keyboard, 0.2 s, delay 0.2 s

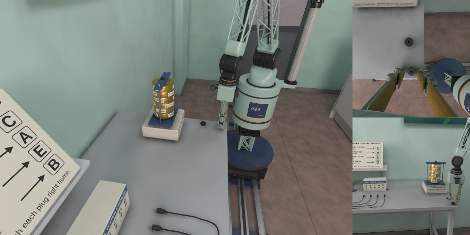R 260 669 963, 0 100 1, 34 0 94, 44. Base. Camera 701, 0 55 83, 100 0 0

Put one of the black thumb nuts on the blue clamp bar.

-
